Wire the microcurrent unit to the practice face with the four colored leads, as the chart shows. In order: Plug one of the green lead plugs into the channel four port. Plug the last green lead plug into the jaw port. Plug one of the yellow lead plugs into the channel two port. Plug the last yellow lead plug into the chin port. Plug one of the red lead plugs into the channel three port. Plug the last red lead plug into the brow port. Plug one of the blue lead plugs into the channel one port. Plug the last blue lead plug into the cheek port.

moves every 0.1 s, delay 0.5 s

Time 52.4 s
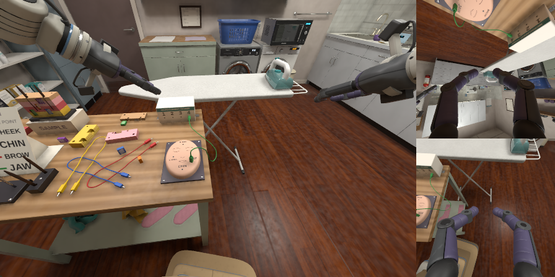C543 R580543335492570571599500511026t500478646i500521646e627498252 L466542350556569545437500577027t500521646i500478647e385510287

L492503504502503503500t500505501i500496500
L484508510505506506500
L474515518508510510500t500504500
L466519523510514513500
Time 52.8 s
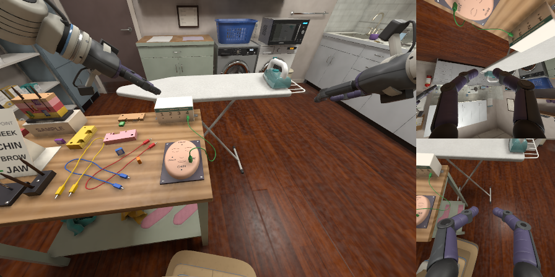C543 R580543335492570571599500511026t500478646i500521646e626498252 L466542350556570545437500577027t500521646i500478647e385510287

L461521526512516515500
L461522527513517517500
L461522527514518518500
L462521527514518519500
